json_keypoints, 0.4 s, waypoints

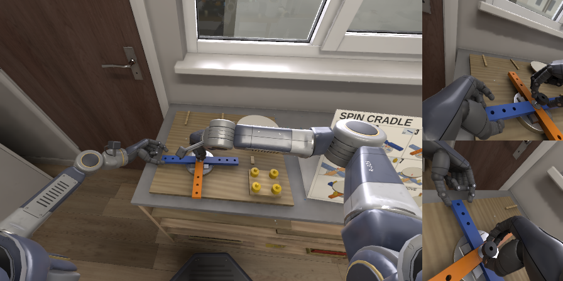R 481 47 88, 0 0 -100, 87 50 0, 25, tips 15 27 124, 24 66 126, 6 67 124, -10 43 56, -22 42 51. L 484 187 71, -2 -80 -60, -100 3 0, 27, tips 15 -18 124, 15 -75 125, 6 -43 74, -10 -40 66, -22 -39 60. Base. Head 0 50. Camera 111 2 604, 65 0 -76, 0 -100 0
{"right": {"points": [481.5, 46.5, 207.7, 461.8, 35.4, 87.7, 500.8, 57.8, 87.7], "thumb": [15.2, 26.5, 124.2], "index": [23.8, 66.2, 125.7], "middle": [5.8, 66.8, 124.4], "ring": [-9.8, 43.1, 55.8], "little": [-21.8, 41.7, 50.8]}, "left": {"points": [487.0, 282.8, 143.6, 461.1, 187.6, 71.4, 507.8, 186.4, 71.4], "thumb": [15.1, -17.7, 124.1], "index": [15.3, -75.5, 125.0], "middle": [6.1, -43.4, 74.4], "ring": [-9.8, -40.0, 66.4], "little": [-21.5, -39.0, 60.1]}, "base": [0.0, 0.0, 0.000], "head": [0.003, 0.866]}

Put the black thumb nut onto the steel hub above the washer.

{"right": {"points": [481.6, 46.6, 207.7, 468.2, 39.1, 87.7, 494.5, 54.2, 87.6], "thumb": [16.2, 35.6, 122.2], "index": [22.8, 60.7, 124.2], "middle": [5.8, 62.8, 123.4], "ring": [-9.9, 43.3, 55.7], "little": [-21.4, 41.3, 51.6]}, "left": {"points": [487.1, 282.4, 122.9, 461.1, 187.2, 50.8, 508.0, 185.9, 50.8], "thumb": [15.2, -17.7, 124.1], "index": [15.2, -75.6, 125.0], "middle": [6.1, -43.4, 74.6], "ring": [-9.8, -40.0, 66.5], "little": [-21.2, -39.1, 59.8]}}
